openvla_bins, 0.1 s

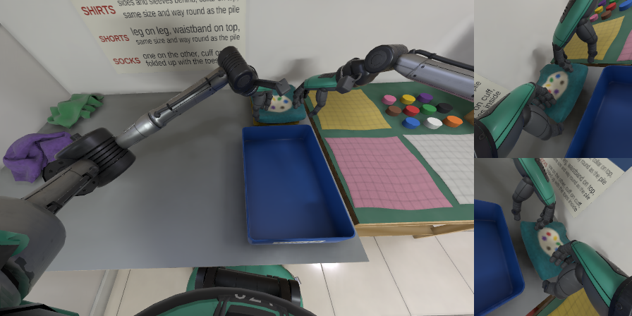R 225 -163 528, -2 52 85, -66 -65 38, 41, tips 15 19 124, 21 75 125, 4 75 125, -13 76 122, -28 78 110. L 81 -154 528, 9 52 85, -53 74 -40, 42, tips 15 -18 125, 20 -75 126, 4 -76 125, -13 -76 122, -27 -78 109. Base. Head 9 43. Camera 430, -3 -57 -82

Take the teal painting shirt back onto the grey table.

128 131 133 128 128 128 111 128 128 128 128 128 128 128 128 128 128 128 128 128 128 128 128 132 133 128 128 128 111 128 128 128 128 128 128 128 128 128 128 128 128 128 128 128 128 128 128 128 128
